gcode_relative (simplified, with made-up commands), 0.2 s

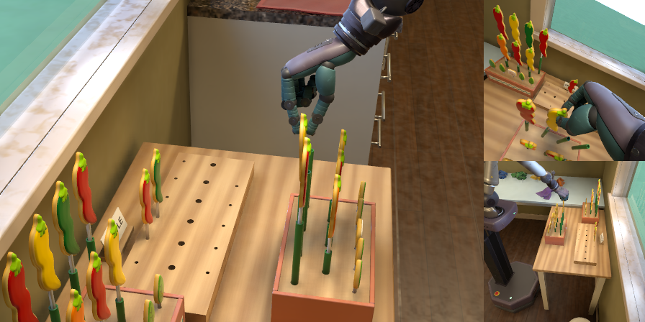R 456 325 342, -5 27 -96, 99 14 -1, 0, tips 15 36 125, 16 55 126, 6 44 67, -10 42 59, -21 41 54. Base. Camera 250 1181 863, 28 -78 -56, -94 -34 2

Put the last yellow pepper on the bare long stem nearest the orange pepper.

G91 G1 X-3.7 Y-1.1 Z0.6 A0.3 B-1.0 C-0.2 S0.0
